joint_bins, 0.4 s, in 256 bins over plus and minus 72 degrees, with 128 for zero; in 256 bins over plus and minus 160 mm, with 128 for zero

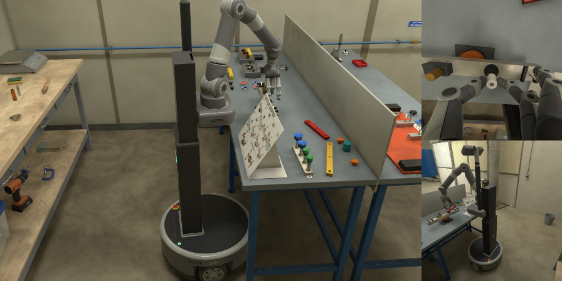R joints -42 16 -11 119 -11 54 108, 438 237 183, 0 -2 -100, -5 -100 2, 17, tips 0 -21 175, 30 94 176, 0 19 177, -30 96 176. Torso joints 808. Base. Camera -217 -1758 1078, 12 85 -51, 99 -15 -1

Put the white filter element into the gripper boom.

128 128 128 129 129 127 129 3 128 128 128 128 128 128 128 128 128 128 128 128 128 128 128 128
